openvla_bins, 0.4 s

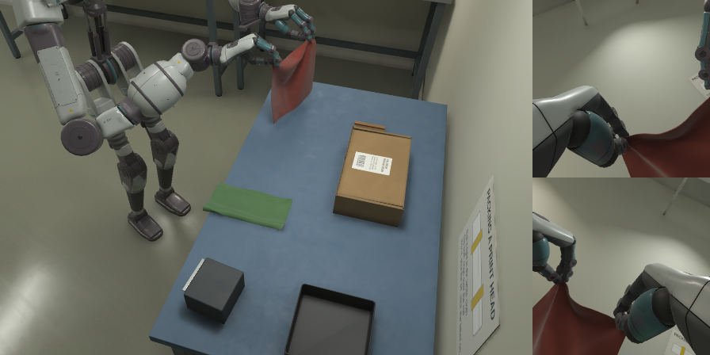R 23 -376 1483, 83 44 34, 54 -52 -65, 0, tips 24 61 148, 30 74 156, 6 69 155. L 141 -490 1584, 71 70 12, -48 35 81, 0, tips 23 -57 149, 30 -73 156, 6 -69 155. Base. Camera 1939, 0 -68 -74

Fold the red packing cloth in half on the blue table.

112 134 115 128 155 156 0 128 128 128 128 128 128 128 128 128 132 150 100 129 155 157 0 128 128 128 128 128 128 128 128 128 128 128 128
